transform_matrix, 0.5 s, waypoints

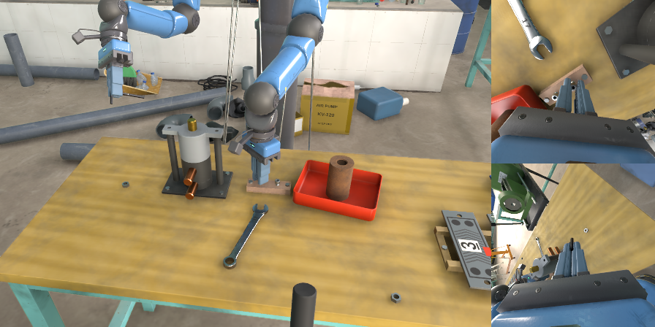R 609 -162 225, 58 34 -74, -18 -84 -52, 5. L 561 227 39, 0 0 -100, -48 -88 0, 12. Base. Camera 1307 555 662, -73 -36 -58, -43 90 -2
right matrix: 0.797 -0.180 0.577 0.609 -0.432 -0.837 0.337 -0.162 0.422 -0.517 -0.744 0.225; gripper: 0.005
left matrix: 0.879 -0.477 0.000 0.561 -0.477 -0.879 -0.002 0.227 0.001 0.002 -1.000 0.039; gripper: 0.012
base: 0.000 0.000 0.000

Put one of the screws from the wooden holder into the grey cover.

right matrix: 0.797 -0.179 0.577 0.609 -0.432 -0.837 0.337 -0.162 0.422 -0.518 -0.744 0.225; gripper: 0.000
left matrix: 0.919 -0.395 0.016 0.566 -0.395 -0.919 0.002 0.215 0.014 -0.008 -1.000 0.173; gripper: 0.000
